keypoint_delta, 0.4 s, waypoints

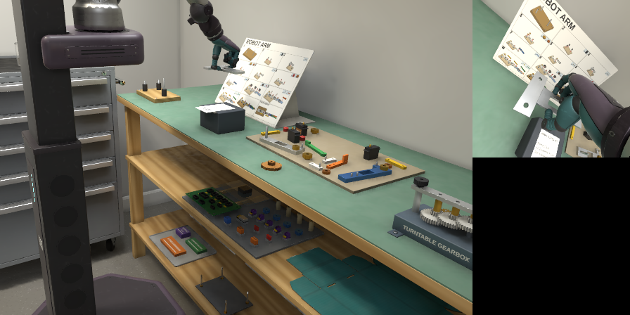R -31 272 1574, -1 100 1, 80 1 60, 22, tips 17 21 107, 17 71 108, 6 45 63, -10 43 56, -22 42 50. Base. Camera 1301, 1 36 93, 100 -4 0

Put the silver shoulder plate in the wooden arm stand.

R382499626513501510489500490t501515495i502486494m500499501r500499500l501499501 B500500500
